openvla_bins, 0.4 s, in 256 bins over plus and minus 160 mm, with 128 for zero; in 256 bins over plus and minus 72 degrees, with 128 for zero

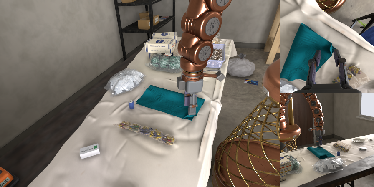R 184 50 619, 10 81 57, 7 57 -82, 40. Camera 457, -10 -81 -57

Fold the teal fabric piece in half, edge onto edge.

126 128 145 128 128 128 91
